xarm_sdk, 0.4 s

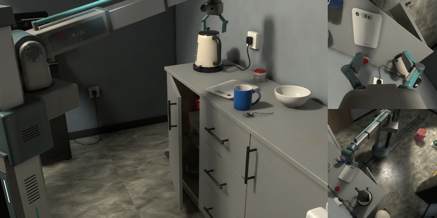R 898 -264 654, 0 0 -100, 0 100 0, 96. Base. Camera -652 -1085 1004, 74 54 -39, 58 -82 -3
arm.set_servo_cartesian([898.5, -264.1, 653.9, -179.8, -0.2, -180.0])
arm.set_gripper_position(850)
base.move(0.0, 0.0, 0.0)

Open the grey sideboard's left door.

arm.set_servo_cartesian([897.6, -265.0, 654.4, -180.0, 0.0, -180.0])
base.move(17.8, -11.4, 7.9)
